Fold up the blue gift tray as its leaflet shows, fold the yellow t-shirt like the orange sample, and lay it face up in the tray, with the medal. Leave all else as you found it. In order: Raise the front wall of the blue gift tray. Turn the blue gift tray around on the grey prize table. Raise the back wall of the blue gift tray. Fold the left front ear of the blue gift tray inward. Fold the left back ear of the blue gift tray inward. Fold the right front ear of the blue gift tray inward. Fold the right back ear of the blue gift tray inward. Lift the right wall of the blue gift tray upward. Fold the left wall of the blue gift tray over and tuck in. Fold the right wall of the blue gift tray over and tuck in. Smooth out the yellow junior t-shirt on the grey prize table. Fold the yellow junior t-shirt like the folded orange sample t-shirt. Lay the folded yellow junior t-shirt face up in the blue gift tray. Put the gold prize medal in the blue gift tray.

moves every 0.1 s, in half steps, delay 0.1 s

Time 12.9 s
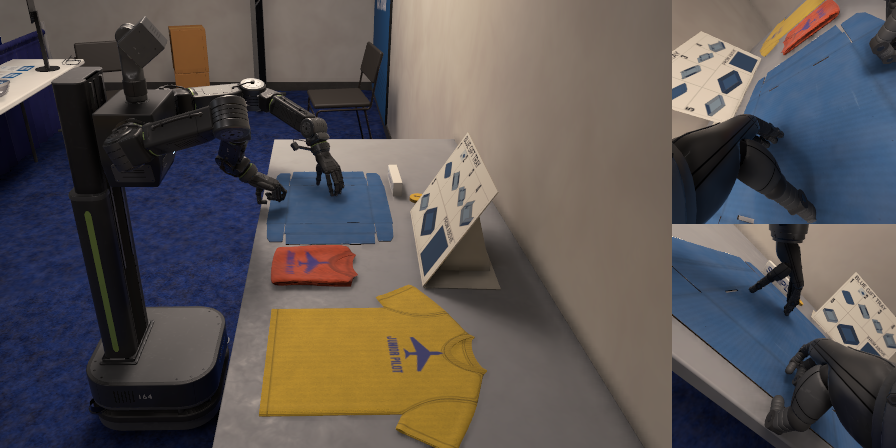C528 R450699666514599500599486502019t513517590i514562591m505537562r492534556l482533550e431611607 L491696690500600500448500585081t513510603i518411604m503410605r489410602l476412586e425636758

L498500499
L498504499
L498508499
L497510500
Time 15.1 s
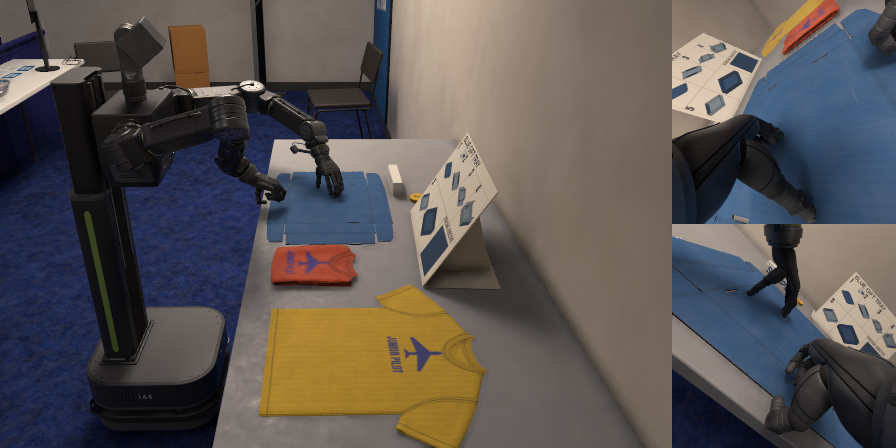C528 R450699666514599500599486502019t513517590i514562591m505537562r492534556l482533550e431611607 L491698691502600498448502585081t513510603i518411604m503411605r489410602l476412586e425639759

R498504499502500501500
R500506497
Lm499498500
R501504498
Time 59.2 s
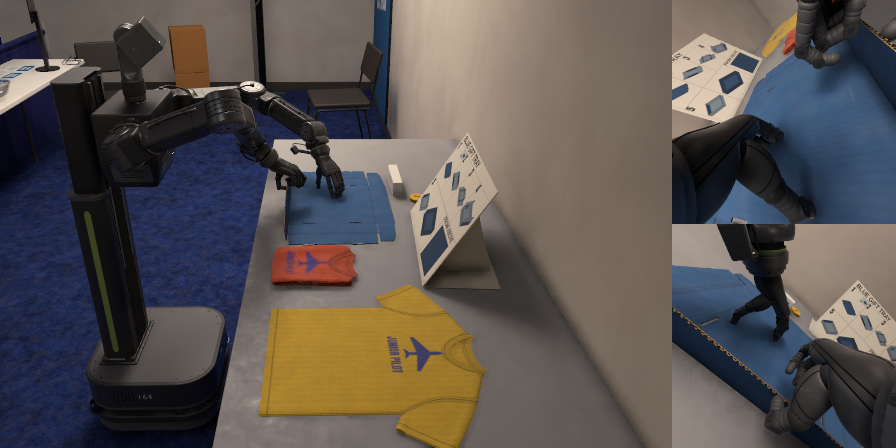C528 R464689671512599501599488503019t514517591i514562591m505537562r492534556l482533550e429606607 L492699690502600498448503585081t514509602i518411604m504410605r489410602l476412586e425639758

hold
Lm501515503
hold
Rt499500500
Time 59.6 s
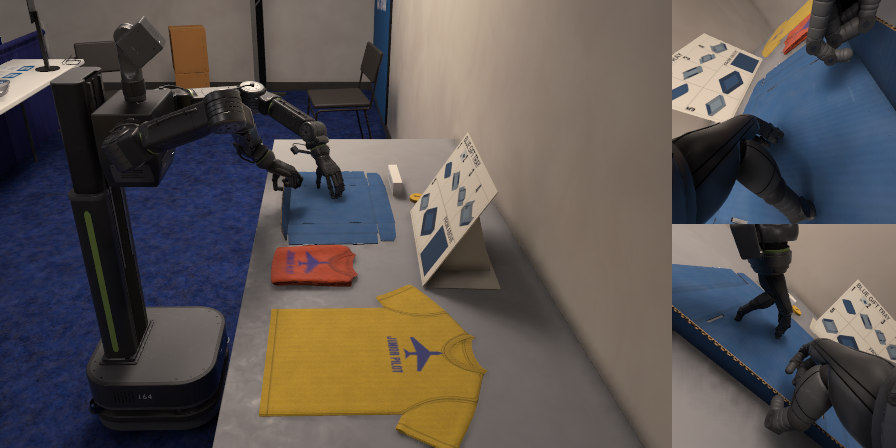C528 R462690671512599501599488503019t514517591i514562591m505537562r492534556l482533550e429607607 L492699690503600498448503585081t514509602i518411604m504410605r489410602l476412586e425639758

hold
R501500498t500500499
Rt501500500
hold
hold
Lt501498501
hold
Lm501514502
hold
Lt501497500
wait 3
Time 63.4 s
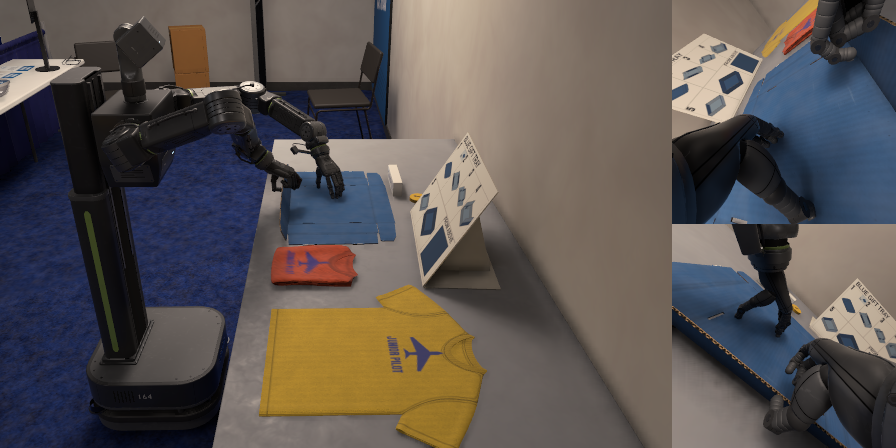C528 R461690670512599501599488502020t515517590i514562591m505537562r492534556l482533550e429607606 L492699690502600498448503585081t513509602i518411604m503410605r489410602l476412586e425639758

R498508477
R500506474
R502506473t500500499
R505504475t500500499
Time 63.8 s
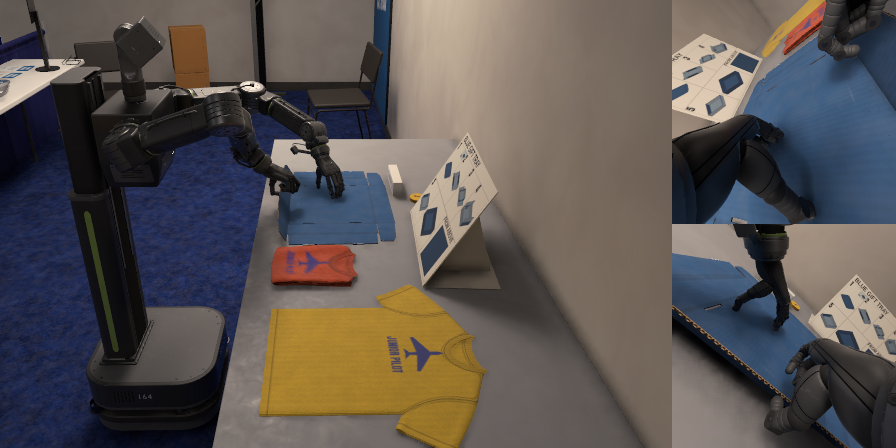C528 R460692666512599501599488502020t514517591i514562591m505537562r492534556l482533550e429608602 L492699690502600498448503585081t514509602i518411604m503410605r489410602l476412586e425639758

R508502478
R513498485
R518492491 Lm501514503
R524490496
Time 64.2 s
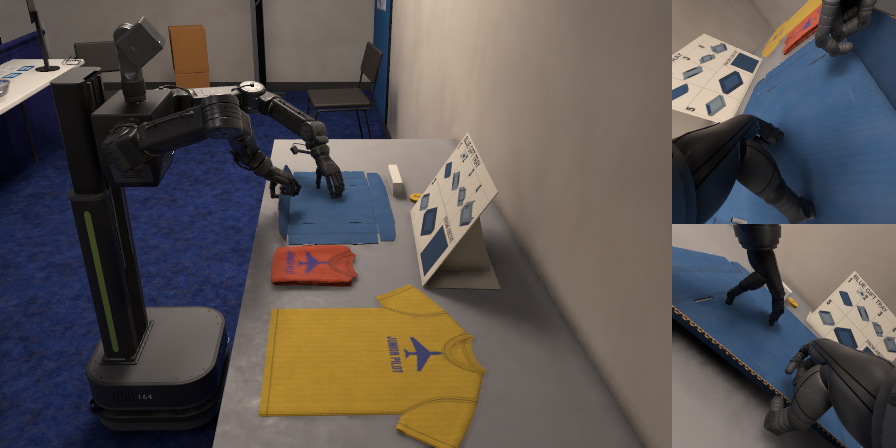C528 R462692662512599501599488502020t514516590i514562591m505537562r492534556l482533550e428608600 L492699690502600498448503585081t513509602i518411604m503410605r489410602l476412586e425639758

R525490498
R527492499501500498500t499501500
R528494500
R528498500t499502500
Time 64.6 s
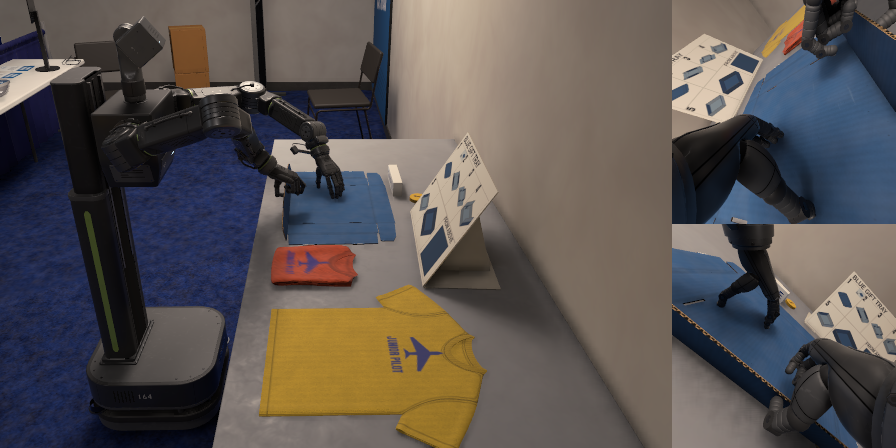C528 R465691662512599500599488502021t514516591i514562591m505537562r492534556l482533550e428607599 L492699690503600498448503585081t513509602i518411604m503410605r489410602l476412586e425639758

R528500500
R528502500
R528506500t499503499 Lm501515502
R528508500e507520498 Lt501498501
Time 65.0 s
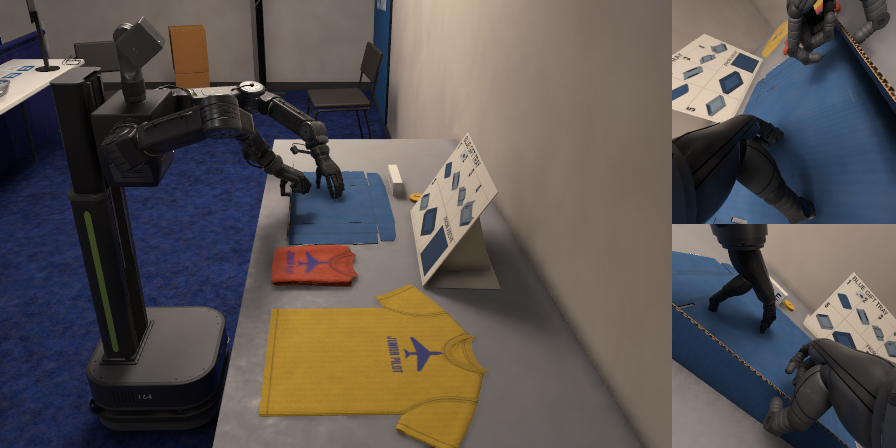C528 R470690662512599501599488502021t514515591i514562591m505537562r492534556l482533550e428608599 L491699690503600498448503585081t513509602i518411604m503410605r489410602l476412586e425639758

R527512499t499504498e508526494
R527514499t499505498e508528494
R527516499
R524518499t498505498 Lm502514502
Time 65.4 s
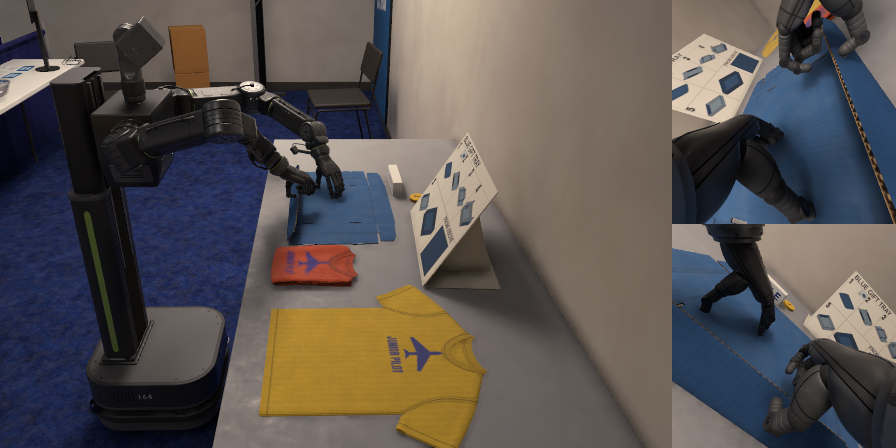C528 R474692662512599501599488502022t514515591i514562591m505537562r492534556l482533550e429611599 L492699690503600498448503585081t513509602i518411604m503411605r489410602l476412586e425639758

R524520499
R518518500t499505499
R514514499498500499500
hold
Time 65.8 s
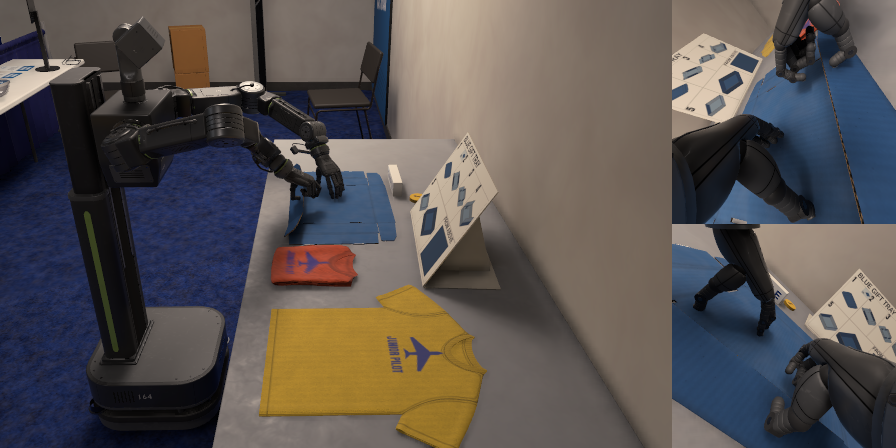C528 R477694662512599501599488502021t513516589i514562591m505537562r492534556l482533550e430614599 L491698690502600498448503585081t513508603i518411604m503411605r489410602l476412586e425639758

Rt500506500 L496526502
R510510498
Lm503514502
hold
Rt501507500
Rt501507501
Lt503499500m504514502
hold
Rt501508501
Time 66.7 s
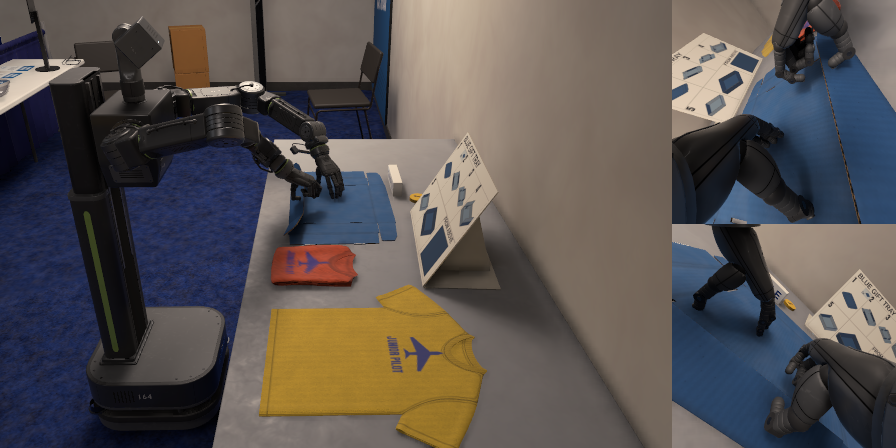C528 R477694662512599500599488502021t513515590i514562591m505537562r492534556l482533550e430614600 L491699690503600499448503585081t513508602i518411604m503410605r489410602l476412586e425639758

hold
hold
Rt502509500
hold
Lt503499500
Lm504513503
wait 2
R501504498500500500500
R491496498
R484490497t502509500
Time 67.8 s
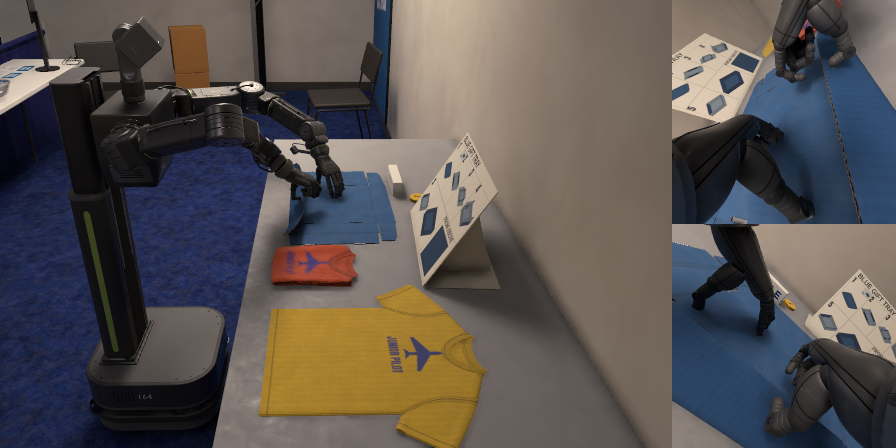C528 R477694662512599500599488502021t513516590i514562591m505537562r492534556l482533550e430614600 L492698690503600498447503585081t513508602i518411604m504410605r489410602l476412586e425639758

R477488499
R472488500 Lm503513502
R469490500t501503500 Lm502513502
R469494500t501500500 L492524501
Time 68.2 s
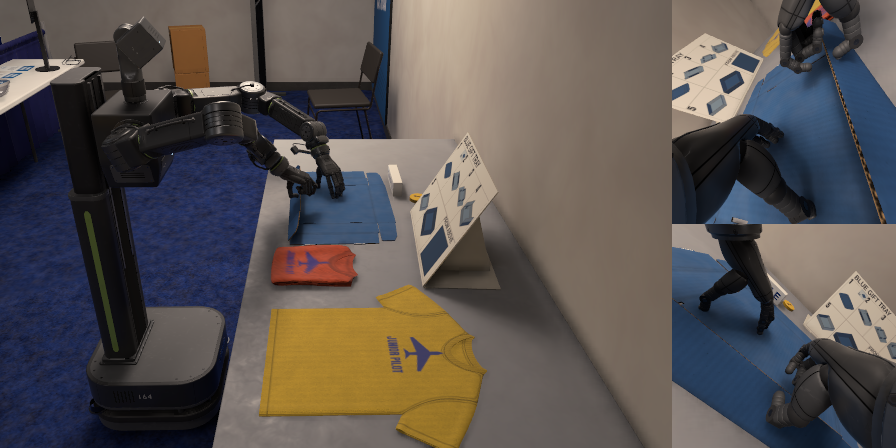C528 R473691662513599500599487502014t514523590i514562591m505537562r492534556l482533550e429612598 L492699690503600498447503585081t514509602i518411604m504411605r489410602l476412586e425639758

R469498500t501498500 Lm502512502
R466502500t500497500 Lt502498501
R467504499t500497500
R477504499
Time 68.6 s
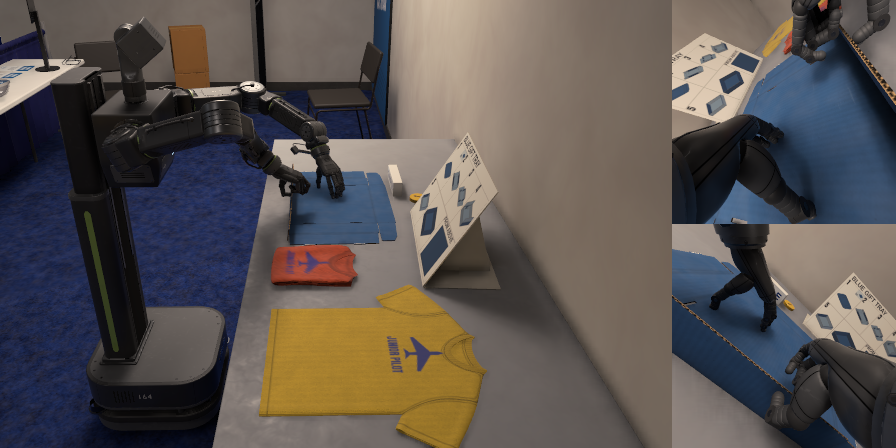C528 R468691662513599500599487502016t515520590i514562591m505537562r492534556l482533550e428611597 L492699690503600498448503585081t514509602i518411604m504411605r489410602l476412586e425639758

Rt499498500
Rt499498500 Lm502511502
Lt502498500
hold
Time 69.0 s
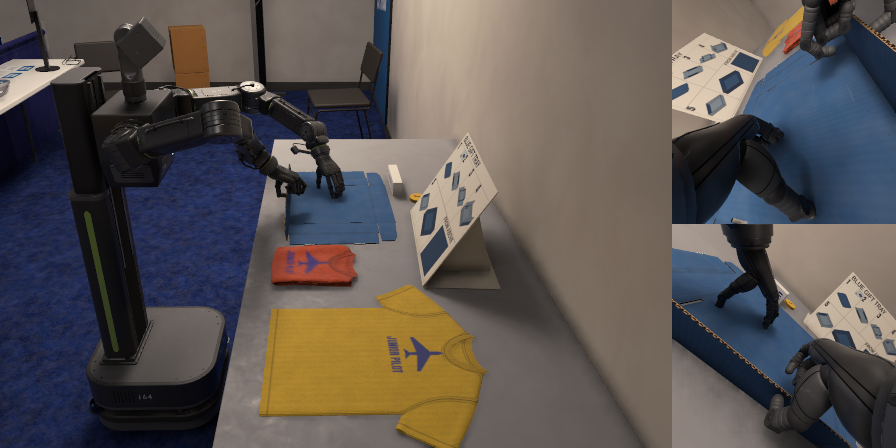C528 R466691662513599500599487502019t514517590i514562591m505537562r492534556l482533550e428610597 L492699690502600498448503585081t514509602i518411604m504411605r489410602l476412586e425639758

hold
R500500500 Lm502511503
hold
hold
hold
Lm501511502
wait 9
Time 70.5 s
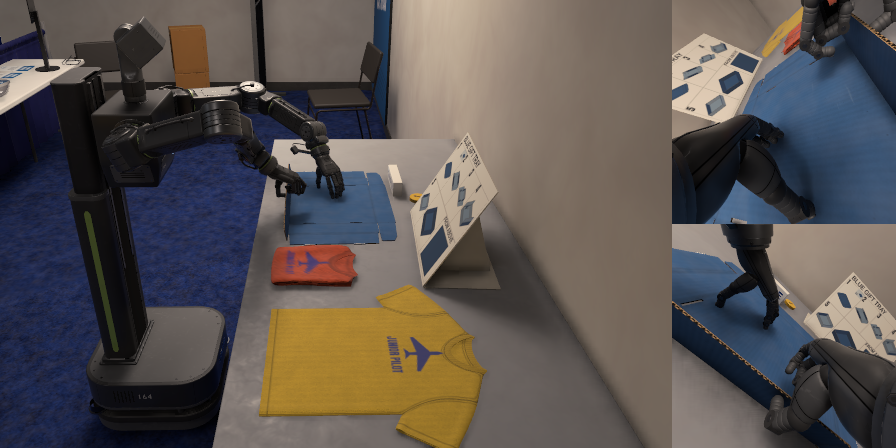C528 R465691662512599500599488502020t514517590i514562591m505537562r492534556l482533550e428610597 L492698690503600498448503585081t513509602i518411604m503410605r489410602l476412586e425639758

hold
hold
Lm502510503
hold
Rt499500500
hold
hold
hold
Lm502510502
hold
hold
hold
Rt501500500
hold
hold
hold
hold
hold
hold
hold
hold
hold
hold
Lm502509502
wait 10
Lm502509503
R500500500 L494522501
R497484500500500503500 L492506501505504507500
R494462501 L488486498506506508500
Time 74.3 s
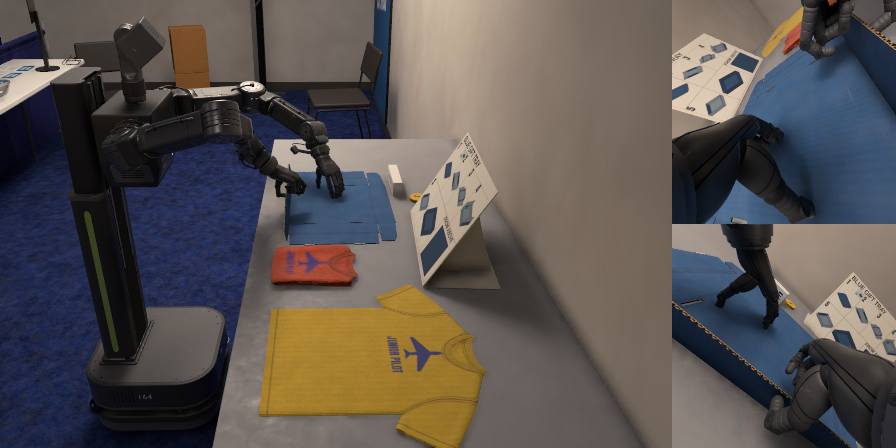C528 R465691662512599500599488502020t514517590i514562591m505537562r492534556l482533550e428610597 L491698690502600498448503585081t514508602i518411604m503410605r489410602l476412586e425639758

R503452503501498506500 L485466496508508509500t501500501
R516452503499498507500 L481448495506510508500t498502501
R533462501500500510500 L472444493505514504500t497503501m499497499
R548470501500500510500 L461452491503520503500m498493498
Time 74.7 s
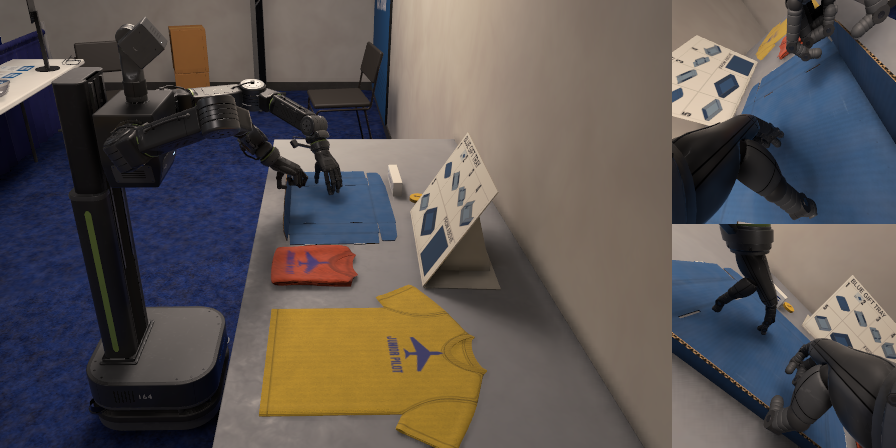C528 R467684662509600500600491503020t514517590i514562591m505537562r492534556l482533550e426606596 L489693690498600501452498588081t514509603i518411604m505419608r489410602l476412586e425637758

R558476502501500511500 L452460489500524503500m498493498e494482511
R563478503501500511500 L448464488499526502500m499496498e490482515
R563484503500500510500e509504520 L445464488499526502500m500498499
R563492503500500510500 L443466487499528502500
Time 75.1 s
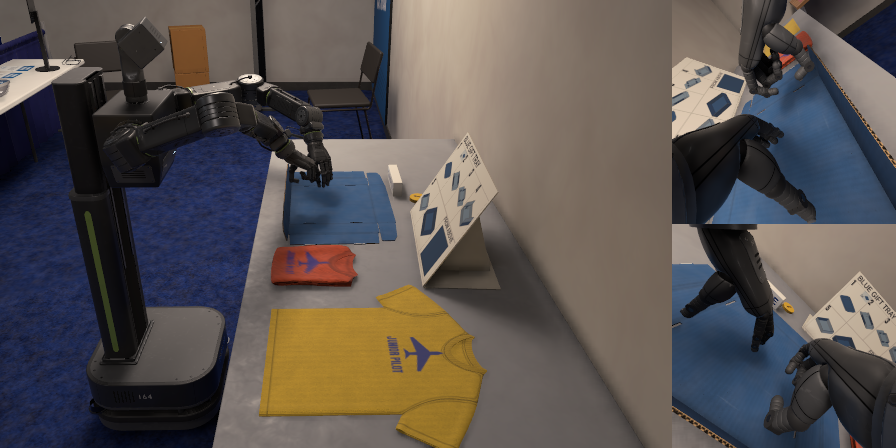C528 R477680663501600500600499502020t514517590i514562591m505537562r492534556l482533550e426605597 L482686688498600502465498594081t513510603i518411604m503411605r489410602l476412586e424633761

R563498506499500507500 L443470487499526502500
R563502506499500507500 L441478487499524502500
R563502506501500506500 L438486487499522502500
R563502506501500506500 L435490488502520501500
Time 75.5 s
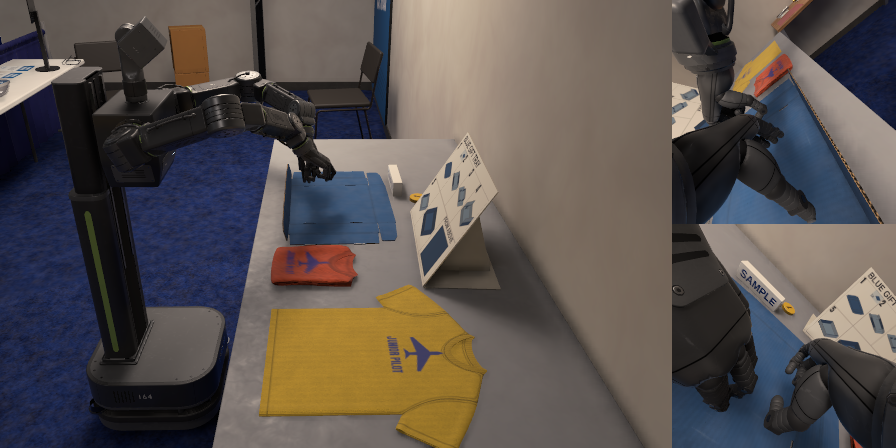C528 R488679664495600499600505503020t514517590i514562591m505537562r492534556l482533550e428608601 L472681686498600502479498598081t512510603i518411604m503411605r489410602l476412586e422630764

R563504506501500506500 L435492488502520501500
R566504505499500507500 L436494489499520502500
R566504505499500507500 L436494489499520502500
R563502506499500507500 L436496489499518502500
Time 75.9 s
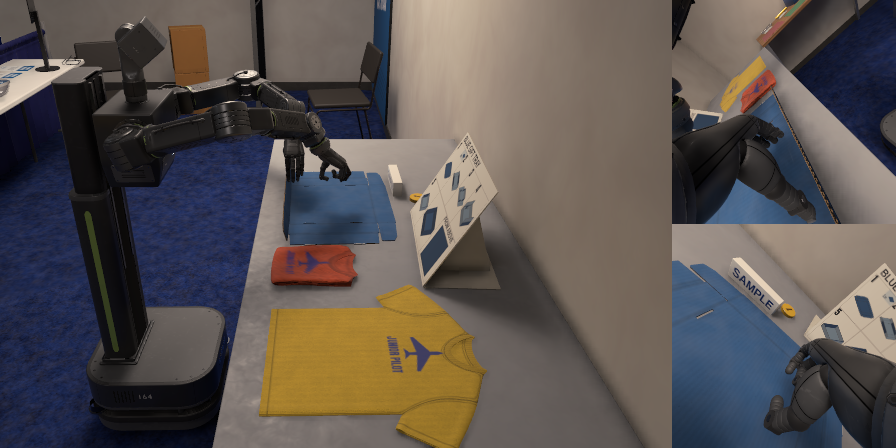C528 R500680665490600499599510503020t514517590i514562591m505537562r492534556l482533550e432613607 L461680684498600502491498600081t512510603i518411604m503411605r489410602l476412586e420630766

R546502504 L452496492499514502500
L471496494
R506502499
L496500499502500501500
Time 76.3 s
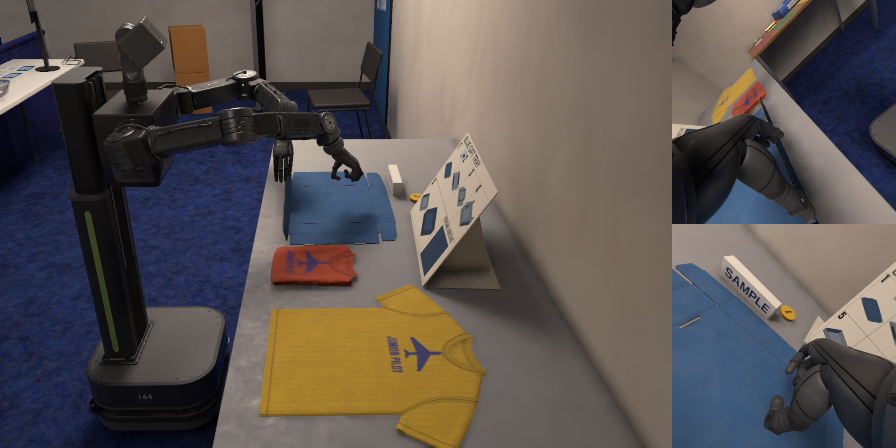C528 R507680666487599499599513503020t514517590i514562591m505537562r492534556l482533550e434619614 L454679683498600501499499600081t512510603i518411604m503411605r489410602l476412586e418631768

L498500499
hold
hold
hold
R496498499
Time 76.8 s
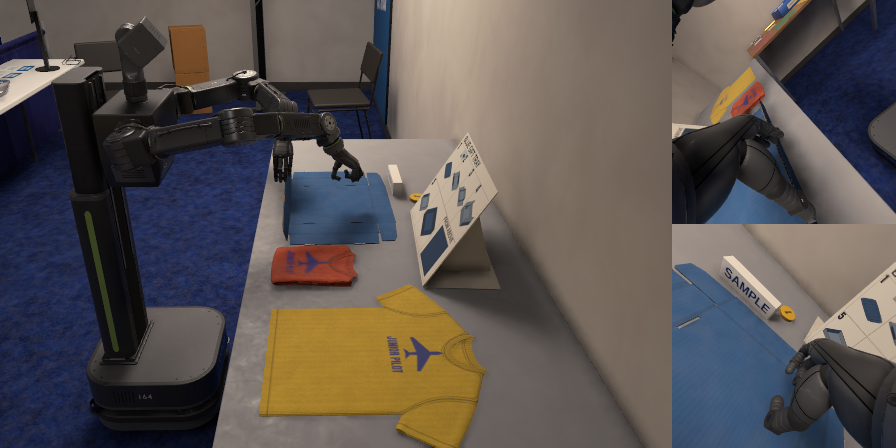C528 R507680666488599499599512503020t514517590i514562591m505537562r492534556l482533550e434619614 L454679683497600502499498600081t512510603i518411604m503411605r489410602l476412586e419631768

R494498498
R494498498
R494498498
hold
hold
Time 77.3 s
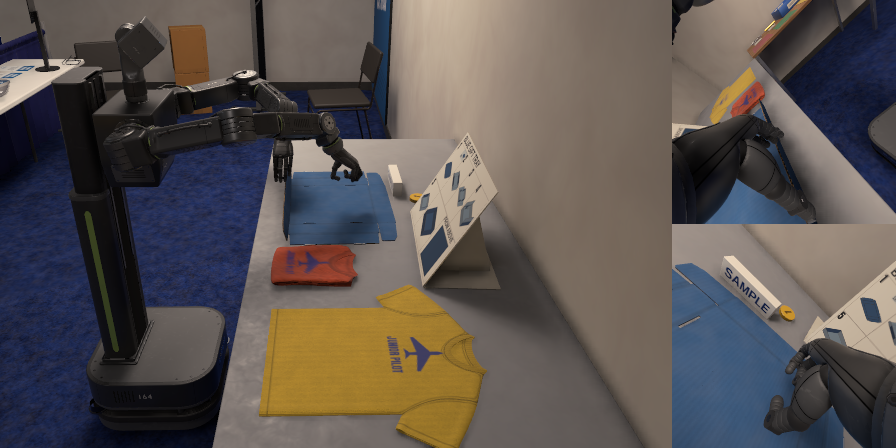C528 R507680666488599499599512503020t514517590i514562591m505537562r492534556l482533550e434619614 L454679683497600502499498600081t512510603i518411604m503411605r489410602l476412586e419631768

hold
B502500500
B511499500
B523499500
R504504498502500501500 B534498501
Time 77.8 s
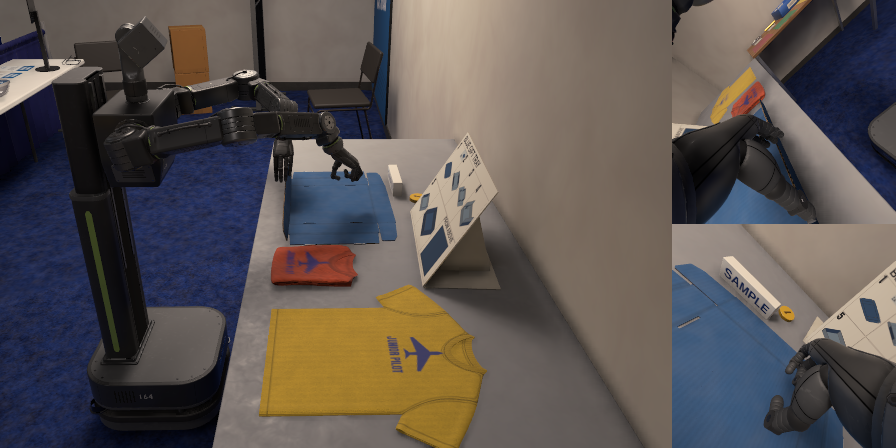C528 R507679666488599499599512503020t514517590i514562591m505537562r492534556l482533550e436619614 L455679683498600502499498600081t512510603i518411604m503411605r489410602l476412586e420631768

B540498501
B540498501
B533499500
B521499500
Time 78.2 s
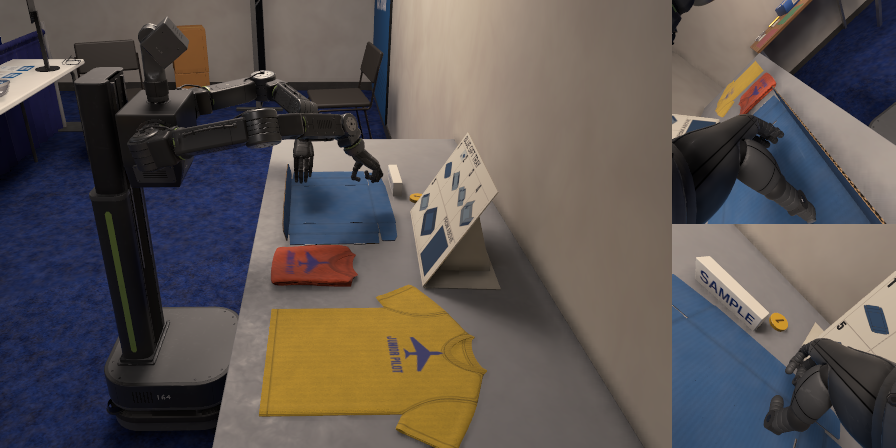C528 R527681666487599500599513503020t514517590i514562591m505537562r492534556l482533550e455619613 L474680682497600502498498600081t512510603i518411604m503411605r489410602l476412586e439631768

hold
hold
hold
hold
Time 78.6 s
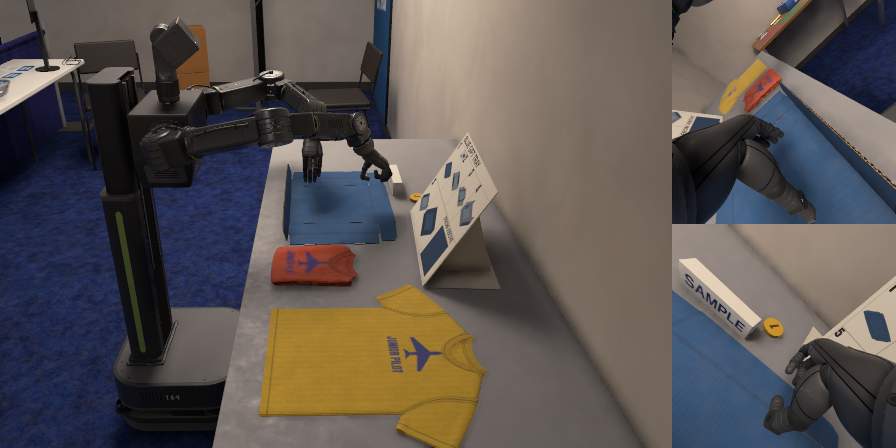C528 R529679666488599500599512503020t514517590i514562591m505537562r492534556l482533550e457619613 L476679682498600502498498600081t512510603i518411604m503411605r489410602l476412586e441630768

hold
hold
hold
hold
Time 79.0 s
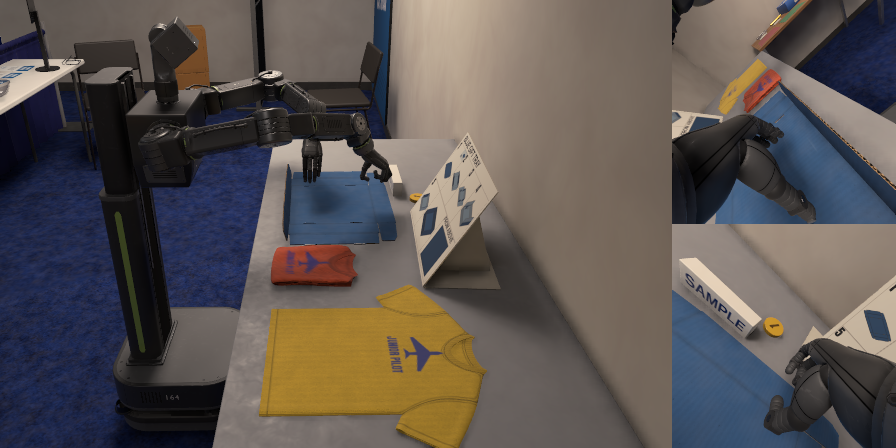C528 R529680666487599500599513503020t514517590i514562591m505537562r492534556l482533550e457619613 L477679682497600502498498600081t512510603i518411604m503411605r489410602l476412586e441631768

hold
hold
R506510502 L498510499
R515518504 L498518499
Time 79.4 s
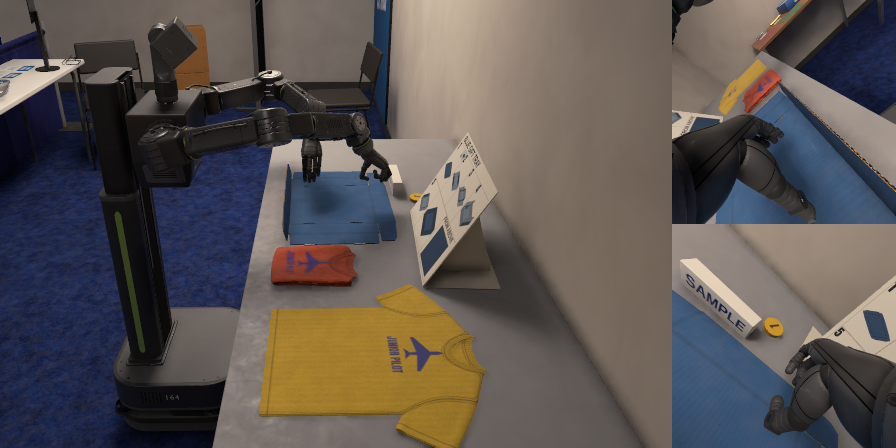C528 R529680666487599500599513503020t514517590i514562591m505537562r492534556l482533550e457619613 L476679682497600502498498600081t512510603i518411604m503411605r489410602l476412586e441631768

R520526507500498500500 L497526500498498499500
R524528509 L497528500
R524528509 L497528500
R524528509 L497530500500498497500
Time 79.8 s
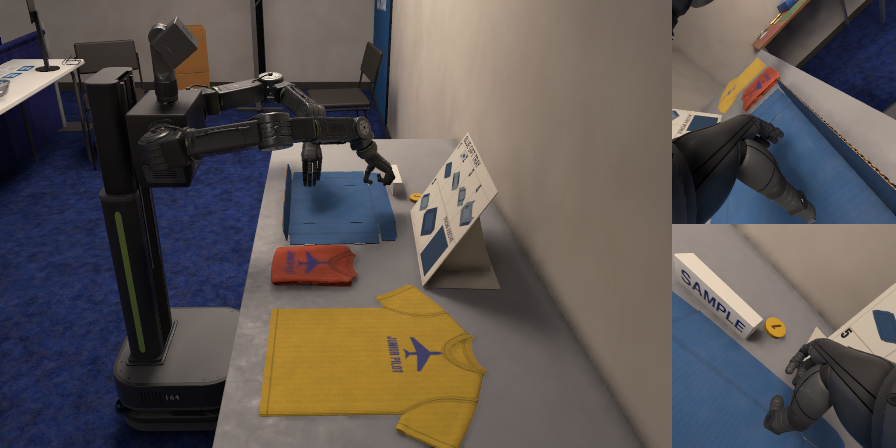C528 R532684667487599499599513504020t514517590i514562591m505537562r492534556l482533550e458623617 L476683682498600501498498600081t512510603i518411604m503411605r489410602l476412586e441633768

R522530508500498497500 L497530500
R522530508 L498528499
R519530505 L497528497498500499500
R516532503 L497528497
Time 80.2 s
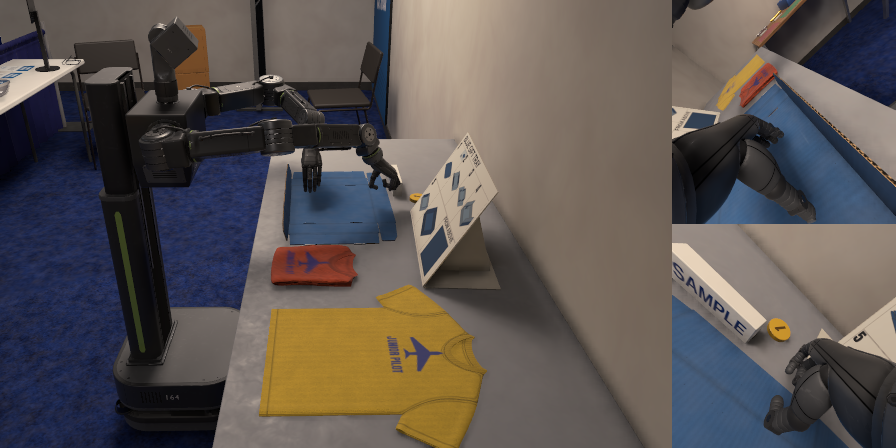C528 R537689669487599499599513505020t514517590i514562591m505537562r492534556l482533550e458630624 L476688682499600501497499600081t512510603i518411604m503411605r489410602l476412586e441635768

R513534500 L497528500498498499500
R510536498e494552532 L497528500
R506538499e494552532 L497530500500498497500e498510499
R501538496e495544522 L498528499e501508496
